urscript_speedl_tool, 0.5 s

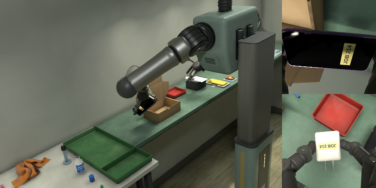R 260 800 2032, -57 81 16, 24 -2 97, 33, tips 0 -28 144, 23 77 145, 0 23 146, -23 78 145. L -70 802 1658, -6 90 44, -73 26 -63, 126, tips 0 83 141, 23 -80 143, 0 -80 143, -23 -80 143. Base. Camera 1798, -5 40 92, 99 11 0

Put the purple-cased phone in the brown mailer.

speedl(in_tool([0.003, -0.149, -0.019, 0.02, 0.07, -0.02]), a=5) # right
rq_move(218) # right
set_thumb([0.000, 0.000, 0.000]) # right
set_index([0.000, 0.000, 0.000]) # right
set_middle([0.000, 0.000, 0.000]) # right
set_ring([0.000, 0.000, 0.000]) # right
speedl(in_tool([0.012, -0.210, 0.072, -0.20, 0.32, -0.01]), a=5) # left
rq_move(0) # left
set_thumb([0.000, 0.000, 0.000]) # left
set_index([0.000, 0.000, 0.000]) # left
set_middle([0.000, 0.000, 0.000]) # left
set_ring([0.000, 0.000, 0.000]) # left
set_base([0.000, 0.000, 0.000])
